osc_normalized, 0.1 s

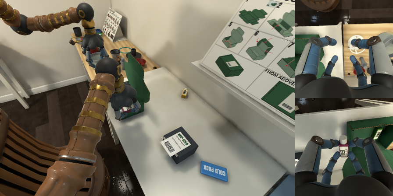R 514 -96 123, 24 16 -96, 71 64 29, 43, tips 0 -33 176, 30 1 175, 2 30 175, -29 -1 175. L 475 323 177, 0 0 -100, -71 70 0, 70, tips 0 45 179, 45 0 179, 0 -45 179, -44 0 179. Base. Camera 367 -547 651, 36 62 -70, 88 -47 3

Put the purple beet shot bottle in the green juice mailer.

[-0.003, 0.162, 0.026, 0.015, 0.007, 0.012, 0.71, 0.000, 0.000, 0.000, 0.000, 0.000, 0.000, 0.000, 0.000, 0.000, 0.000, 0.000, 0.000, 0.000, 0.000, 0.000, 0.000, 0.000, 0.000, 0.29, 0.000, 0.000, 0.000, 0.000, 0.000, 0.000, 0.000, 0.000, 0.000, 0.000, 0.000, 0.000, 0.000, 0.000, 0.000]
